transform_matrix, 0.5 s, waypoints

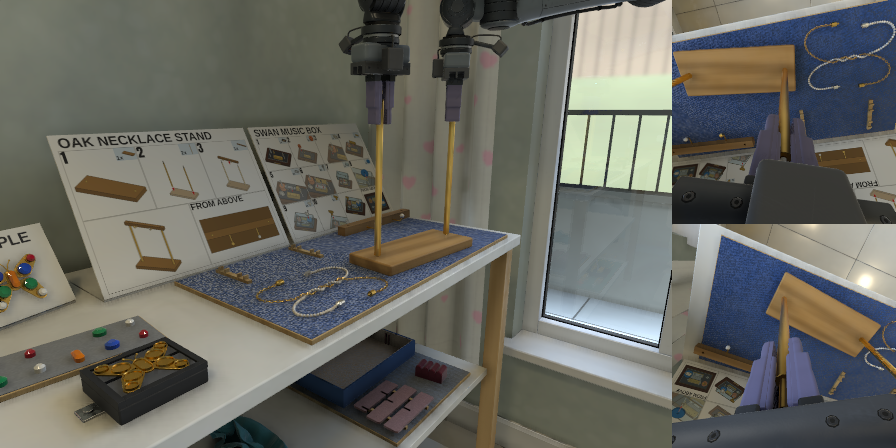R 171 -159 1094, 0 0 -100, -59 81 0, 12. L 181 70 1093, 0 0 -100, 27 96 0, 12. Base. Camera -369 732 1108, 69 -69 -24, -71 -71 0
right matrix: -0.809 -0.588 0.002 0.171 -0.588 0.809 -0.001 -0.159 -0.001 -0.002 -1.000 1.094; gripper: 0.012
left matrix: -0.962 0.273 -0.001 0.181 0.273 0.962 -0.001 0.070 0.001 -0.001 -1.000 1.093; gripper: 0.012
base: 0.000 0.000 0.000

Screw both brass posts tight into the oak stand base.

right matrix: -0.903 0.429 -0.001 0.171 0.429 0.903 0.000 -0.159 0.000 -0.001 -1.000 1.094; gripper: 0.000
left matrix: -0.222 0.975 -0.001 0.181 0.975 0.222 0.000 0.071 0.001 -0.001 -1.000 1.093; gripper: 0.000
